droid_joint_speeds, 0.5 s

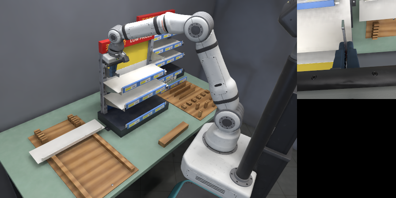R joints -7 26 87 -4 58 22, 659 64 352, 18 -4 -98, 21 98 0, 2. Torso joints 450. Base. Camera -20 883 937, 40 -72 -57, -84 -53 8

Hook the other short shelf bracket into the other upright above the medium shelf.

[0.02, 0.04, -0.07, 0.01, 0.01, -0.02, 1.00, 0.000, 0.000, 0.000, 0.000]
